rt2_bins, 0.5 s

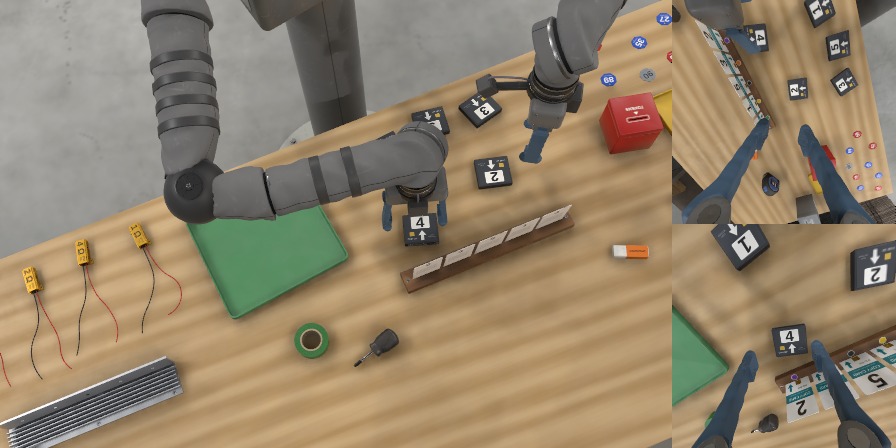R 492 -101 73, -1 0 -100, 48 88 0, 84. L 538 101 226, 0 0 -100, -71 70 0, 46. Camera 889 -385 1257, -36 12 -92, 53 84 -10

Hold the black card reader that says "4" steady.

0 129 134 119 127 128 126 82 154 136 111 127 129 183 160
